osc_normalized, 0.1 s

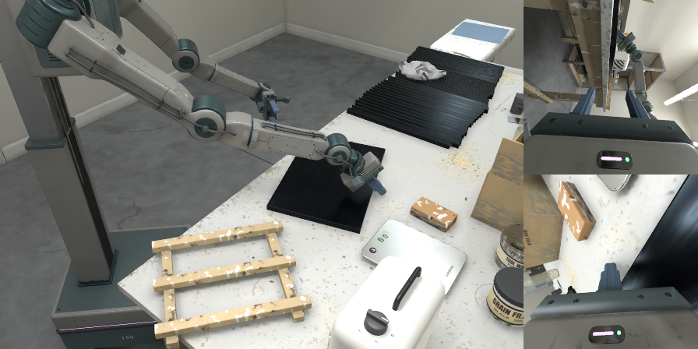R 883 -295 27, 70 -5 -72, -72 -3 -70, 0. L 632 177 10, 14 -99 0, 0 0 100, 56. Camera 442 -1242 854, 7 79 -61, 99 -10 -1

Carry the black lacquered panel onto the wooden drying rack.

[-0.027, 0.018, -0.004, 0.000, 0.000, 0.000, 0.99, 0.000, 0.000, 0.000, 0.000, 0.000, 0.000, -0.02]
